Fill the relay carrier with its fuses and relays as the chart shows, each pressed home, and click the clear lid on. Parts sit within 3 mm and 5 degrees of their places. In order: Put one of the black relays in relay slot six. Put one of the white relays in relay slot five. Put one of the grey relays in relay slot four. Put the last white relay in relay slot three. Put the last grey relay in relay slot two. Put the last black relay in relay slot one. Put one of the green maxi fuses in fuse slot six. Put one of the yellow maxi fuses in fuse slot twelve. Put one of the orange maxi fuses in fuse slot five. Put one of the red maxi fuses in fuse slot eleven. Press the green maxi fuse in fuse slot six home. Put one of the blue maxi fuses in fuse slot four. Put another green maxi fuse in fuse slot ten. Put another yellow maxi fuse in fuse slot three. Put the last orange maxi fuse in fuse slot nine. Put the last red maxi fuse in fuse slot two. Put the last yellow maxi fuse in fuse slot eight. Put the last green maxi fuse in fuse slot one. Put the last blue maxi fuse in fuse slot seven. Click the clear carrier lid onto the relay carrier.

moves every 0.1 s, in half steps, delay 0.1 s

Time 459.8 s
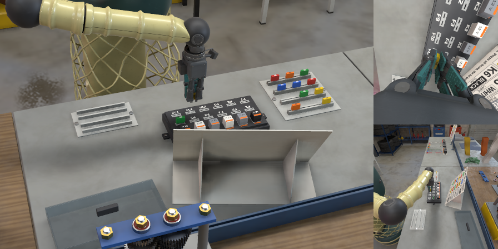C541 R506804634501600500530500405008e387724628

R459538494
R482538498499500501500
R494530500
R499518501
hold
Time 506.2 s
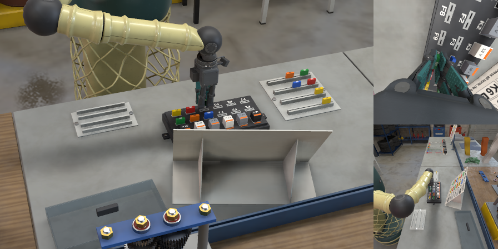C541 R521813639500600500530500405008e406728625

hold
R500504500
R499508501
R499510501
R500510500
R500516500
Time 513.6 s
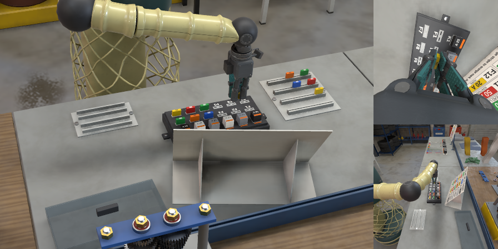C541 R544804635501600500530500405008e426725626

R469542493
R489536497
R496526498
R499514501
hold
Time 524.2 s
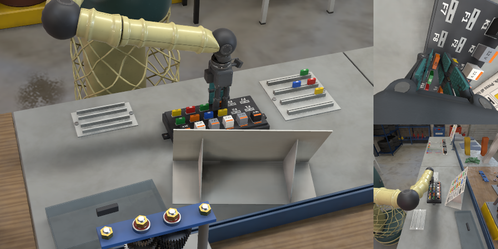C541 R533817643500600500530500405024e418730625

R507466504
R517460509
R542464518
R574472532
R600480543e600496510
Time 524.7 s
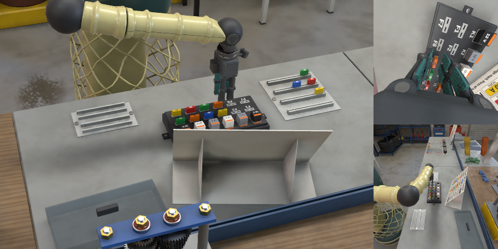C541 R539808646500600500530500405024e422726626

R612486549e610502515
R614494552e620502522
R616496551e619502528
R617500552e616506534
R617504552e616512539
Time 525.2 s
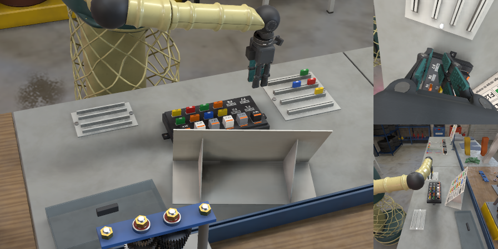C541 R569806659499600500530500405024e452725631

R616508551e612518543
R616510551
R614516552
R614522552
R606528546
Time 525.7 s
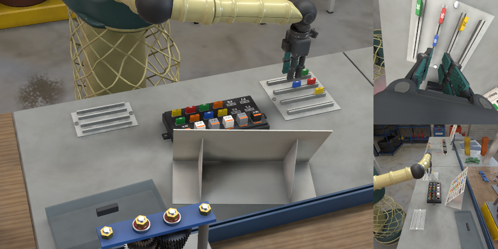C541 R603809675499600500530501405024e489731649

R591536538
R564544528
R533552515
R513548505
R501536499
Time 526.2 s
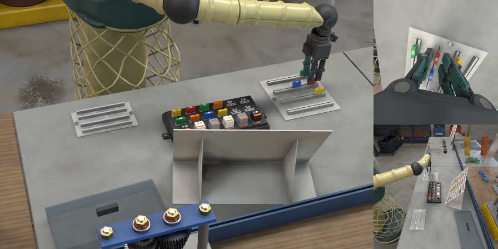C541 R618820682499600500530500405024e502739660

R500520500
hold
hold
R499500499
hold
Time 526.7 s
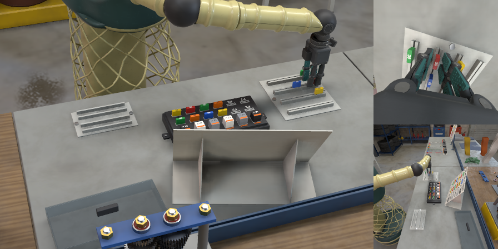C541 R618823682500600500530500405024e503741660

hold
hold
R500500500500500500476
hold
hold
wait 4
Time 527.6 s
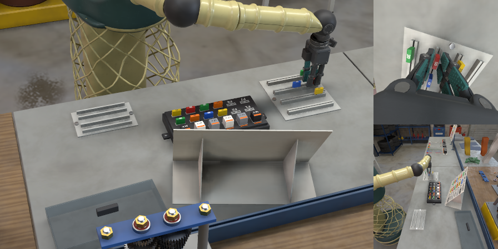C541 R618824682500600500530500405008e503742660

hold
R500490500
R501476499
R497456497
R493438496
R472430482
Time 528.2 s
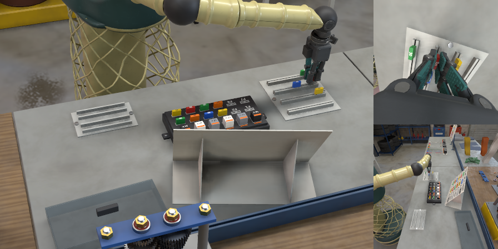C541 R618817682500600500530499405008e501736659

R439436461
R410448442
R393464433
R388476430
R386486428
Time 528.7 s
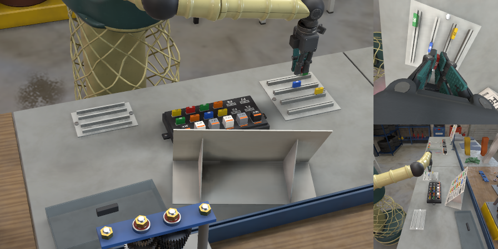C541 R601803670501600499530499405008e484728647

R382492427e383494445
R381496425
R382502427
R384508428
R393516436
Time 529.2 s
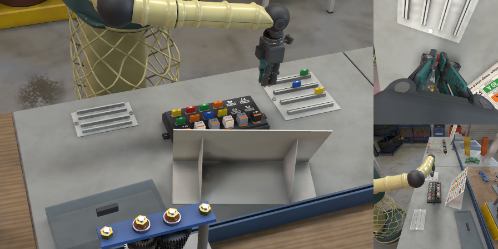C541 R567802649501600500530499405008e447725630

R404522442
R426530457e433516486
R456538473e461526490
R481542488
R494536497
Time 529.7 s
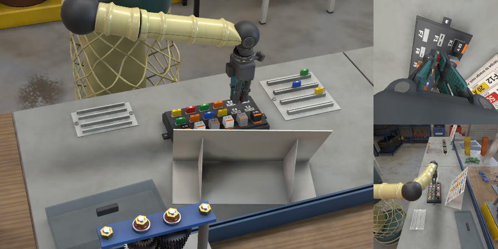C541 R548808637501600500530500405008e431728626

R500520500
R500508500
hold
hold
hold
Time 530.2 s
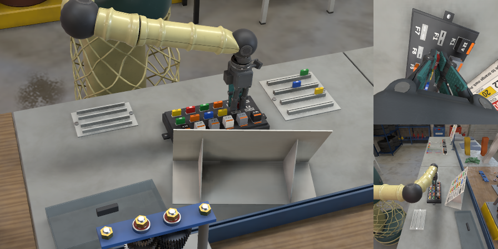C541 R547813636500600500530500405008e431730626

hold
R499502501
R497506500
R499510501
R500512500
R501516501
R501522501
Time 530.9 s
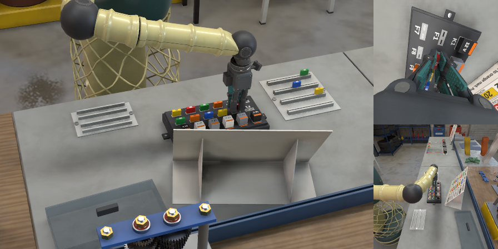C541 R547815636500600500530500405008e431731626

R500526500
R500526500
R500526500
R500516500
R500508500
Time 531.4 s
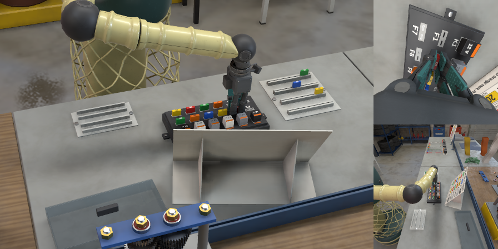C541 R547818636501600500530500405008e431733626

R500498500
R499496501
hold
hold
R500496500500500500516
hold
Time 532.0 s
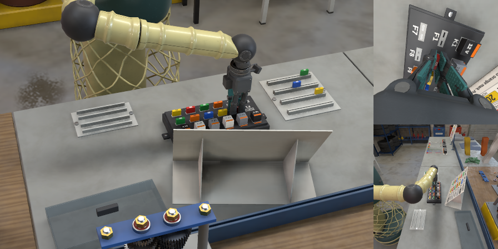C541 R547818636500600500530500405008e431732626

hold
hold
R501494501
R501480501
R507466504
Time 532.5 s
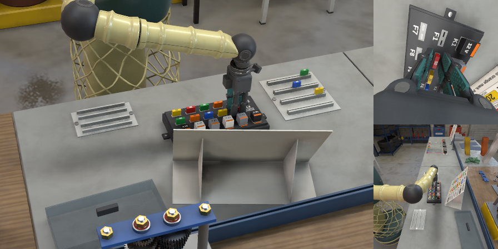C541 R547817636500600500530500405024e431732626

R517458509
R543462517
R577470529e572494512
R600482543
R613488548
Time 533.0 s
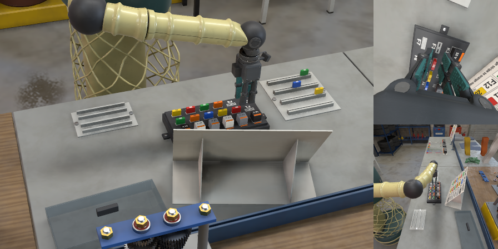C541 R556808640500600500530500405024e439728628

R617492549
R619498551
R620504549
R620508549
R617514549e610530556
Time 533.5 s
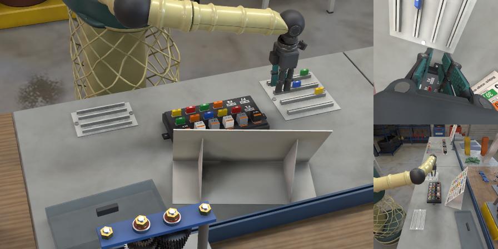C541 R587806653500600500530500405024e471729638

R617520549e612532565
R609528546499500499500e605532569
R595538540
R568548529
R538554514
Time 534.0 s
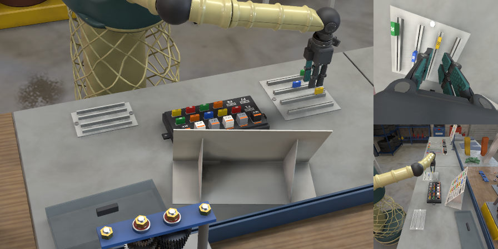C541 R619814668499600500530501405024e502740660

R514548503
R503536500
R500520500
R500508500
hold
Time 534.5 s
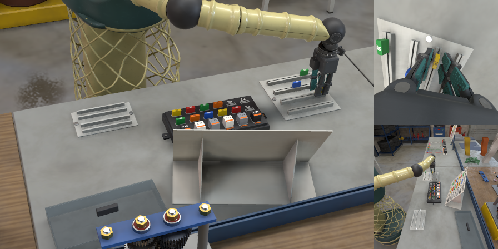C541 R623823669500600500530500405024e505744662

hold
hold
hold
R499500499
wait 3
R499500501500500500476
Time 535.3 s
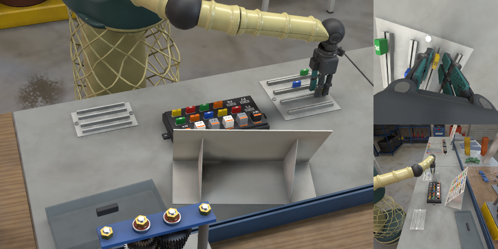C541 R622823668500600500530500405024e505744661

hold
hold
hold
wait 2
R500490500
R500476500
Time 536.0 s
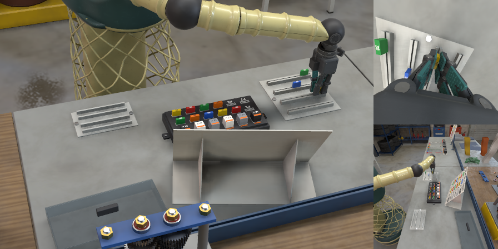C541 R622823669500600500530500405008e504744661

R499458499
R494438497
R472430493
R435434484
R403448473
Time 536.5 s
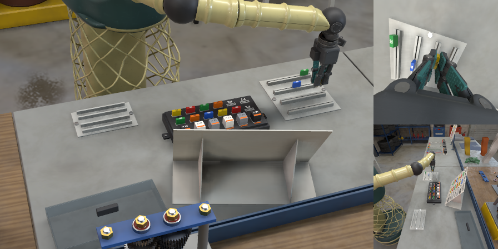C541 R620811668500600499530499405008e501737659

R384462466
R375476466
R372484466
R370492466
R370496466
